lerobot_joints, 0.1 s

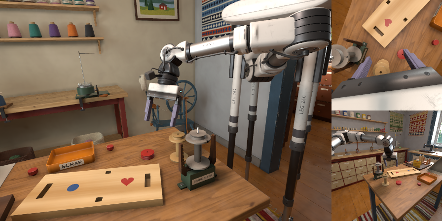R joints -39 109 89 118 95 81 -99, 720 -145 172, 38 5 -92, 28 -96 7, 90. Torso joints 638. Base. Camera 1096 280 385, -66 -69 -30, -71 70 -5
{"j1.pos": -39.2, "j2.pos": 109.1, "j3.pos": 88.8, "j4.pos": 117.9, "j5.pos": 95.4, "j6.pos": 80.7, "j7.pos": -98.6, "grip.pos": 82, "t1.pos": 637.9, "forward.pos": 0.0, "left.pos": 0.0, "turn_left.pos": 0.0}

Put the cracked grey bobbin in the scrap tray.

{"j1.pos": -49.6, "j2.pos": 107.7, "j3.pos": 82.5, "j4.pos": 126.5, "j5.pos": 102.8, "j6.pos": 81.1, "j7.pos": -91.1, "grip.pos": 82, "t1.pos": 637.7, "forward.pos": -0.1, "left.pos": 0.2, "turn_left.pos": 0.0}
